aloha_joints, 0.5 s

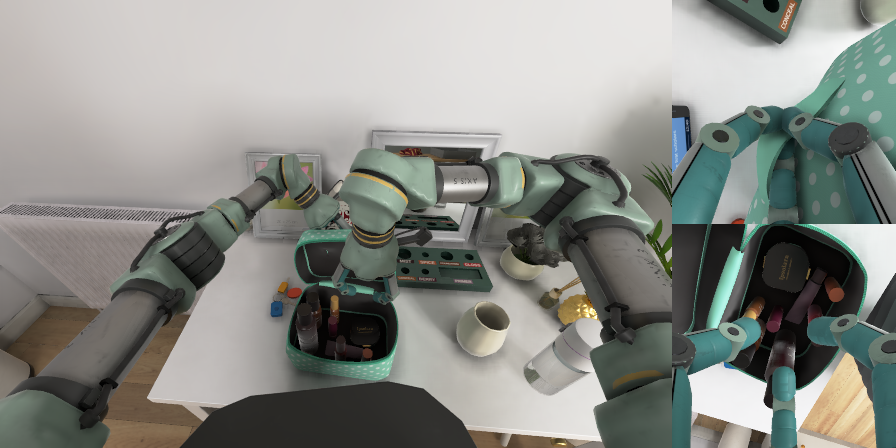R joints 91 28 -82 125 -132 123 76, 398 -92 981, 10 -3 -99, -93 36 -11, 38, tips 0 -27 147, 24 13 147, -23 13 146. L joints 75 2 -66 42 -109 99 -126, 588 -88 908, -23 -61 -76, -57 -55 61, 0, tips 0 5 148, 5 -4 148, -9 -7 149. Torso joints 348. Base. Camera 111 -9 1390, 75 -7 -66, -9 -100 0
[1.308, 0.027, -1.157, 0.731, -1.902, 1.733, -2.196, 0.00, 0.000, 0.005, 0.148, 0.005, -0.004, 0.148, -0.009, -0.007, 0.149, 1.596, 0.486, -1.430, 2.188, -2.311, 2.147, 1.321, 0.27, 0.000, -0.027, 0.147, 0.024, 0.013, 0.147, -0.023, 0.013, 0.146, 0.348, 0.000, 0.000, 0.000]

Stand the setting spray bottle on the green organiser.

[1.306, 0.028, -1.155, 0.736, -1.902, 1.729, -2.193, 0.31, 0.000, -0.025, 0.127, -0.029, 0.017, 0.115, 0.027, 0.015, 0.116, 1.528, 0.194, -1.442, 1.926, -2.304, 2.107, 1.369, 0.27, 0.000, -0.027, 0.147, 0.023, 0.013, 0.147, -0.023, 0.013, 0.146, 0.348, 0.000, 0.000, 0.000]
